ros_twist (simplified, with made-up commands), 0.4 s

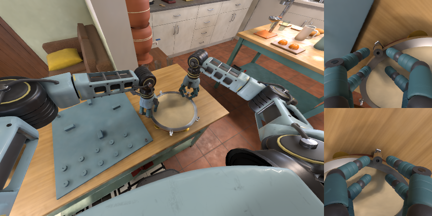R 498 -305 68, 0 0 -100, -66 -75 0, 25, tips 19 -20 131, 19 21 131, -19 21 131, -19 -20 131. L 445 -59 68, 0 0 -100, 71 -71 0, 26, tips 19 21 131, 19 -21 131, -19 -21 131, -19 21 131. Base. Head -18 54. Camera 123 -24 550, 55 -17 -82, -30 -95 0

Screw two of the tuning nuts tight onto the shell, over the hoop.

right_twist: {linear: {x: -0.003, y: -0.036, z: 0.000}, angular: {x: -0.01, y: 0.00, z: 1.96}}
right_gripper: {position: 0.025}
right_thumb: {thumb_x: 0.000, thumb_y: 0.000, thumb_z: 0.000}
right_index: {index_x: 0.000, index_y: 0.000, index_z: 0.000}
right_middle: {middle_x: 0.000, middle_y: 0.000, middle_z: 0.000}
right_ring: {ring_x: 0.000, ring_y: 0.000, ring_z: 0.000}
left_twist: {linear: {x: 0.035, y: -0.007, z: -0.001}, angular: {x: 0.00, y: 0.02, z: 2.00}}
left_gripper: {position: 0.026}
left_thumb: {thumb_x: 0.000, thumb_y: 0.000, thumb_z: 0.000}
left_index: {index_x: 0.000, index_y: 0.000, index_z: 0.000}
left_middle: {middle_x: 0.000, middle_y: 0.000, middle_z: 0.000}
left_ring: {ring_x: 0.000, ring_y: 0.000, ring_z: 0.000}
cmd_vel: {linear: {x: 0.000, y: 0.000}, angular: {z: 0.000}}
head: {pan: 0.00, tilt: 0.00}
